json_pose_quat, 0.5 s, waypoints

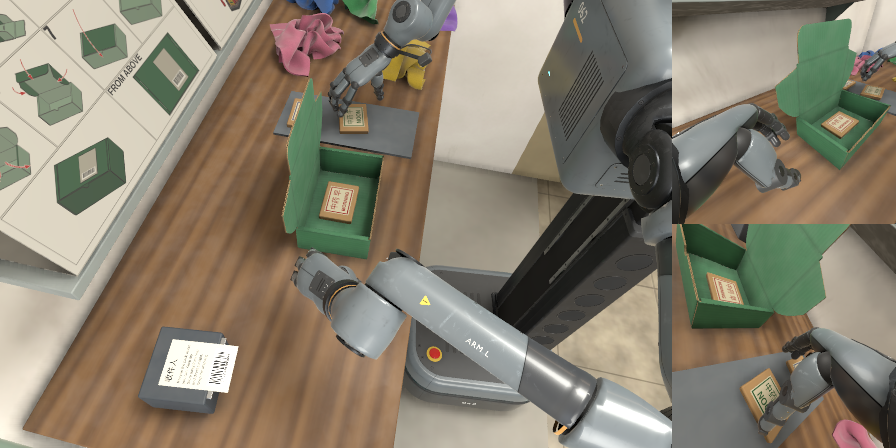R 450 -267 97, 7 -8 -99, 83 55 2, 96, tips 17 -11 122, 29 105 124, 6 105 124, -18 105 121. L 453 227 139, -19 -47 -86, -91 41 -3, 47, tips 17 -15 124, 26 -79 125, 6 -78 124, -15 -79 121. Base. Camera 424 581 808, 5 -56 -83, -99 -11 2
{"right": {"position": [0.450, -0.267, 0.097], "rotation": [0.050, 0.472, 0.880, -0.018], "gripper": 0.096, "thumb": [0.017, -0.011, 0.122], "index": [0.029, 0.105, 0.124], "middle": [0.006, 0.105, 0.124], "ring": [-0.018, 0.105, 0.121]}, "left": {"position": [0.453, 0.227, 0.139], "rotation": [0.213, 0.520, -0.813, 0.152], "gripper": 0.047, "thumb": [0.017, -0.015, 0.124], "index": [0.026, -0.079, 0.125], "middle": [0.006, -0.078, 0.124], "ring": [-0.015, -0.079, 0.121]}, "base": [0.000, 0.000, 0.000]}

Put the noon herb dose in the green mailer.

{"right": {"position": [0.467, -0.291, 0.086], "rotation": [0.047, 0.653, 0.756, -0.028], "gripper": 0.095, "thumb": [0.017, -0.012, 0.122], "ring": [-0.017, 0.105, 0.121]}, "left": {"thumb": [0.017, -0.014, 0.124], "middle": [0.006, -0.079, 0.125], "ring": [-0.016, -0.079, 0.121]}}
